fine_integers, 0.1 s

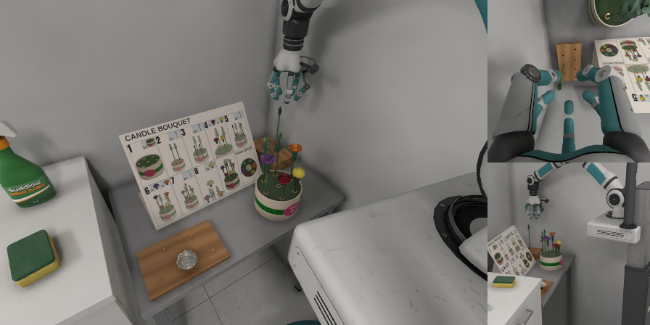R 700 -68 306, 5 -4 -100, 67 75 0, 52, tips 0 -34 146, 32 -10 146, 20 27 147, -20 28 147, -32 -10 146. Camera 20 334 628, 73 -27 -62, -33 -94 2
70027,-6811,30625,10982,28808,-264,5153,0,-3375,14644,3198,-1029,14623,1986,2722,14654,-1970,2752,14667,-3177,-1017,14630

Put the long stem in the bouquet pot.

73910,-7827,30801,11044,28587,-280,5185,0,-3423,14696,3188,-1047,14606,1999,2728,14650,-1943,2766,14650,-3213,-984,14637
